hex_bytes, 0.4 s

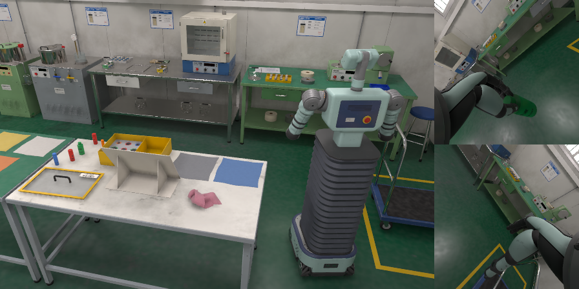R 1058 997 2200, 0 100 0, -2 0 100, 81, tips 13 -10 103, 18 89 104, 3 90 105. L 657 1013 2180, 0 100 0, 3 0 -100, 14, tips 12 -24 104, 18 -50 105, 3 -52 105. Base. Camera 1232, 0 50 87, 100 -1 0

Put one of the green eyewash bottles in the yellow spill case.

7FD7FF8018008008000008008008008008008008008008008038007FF800800800FF1800800800800800800800800800CBA7FCA37
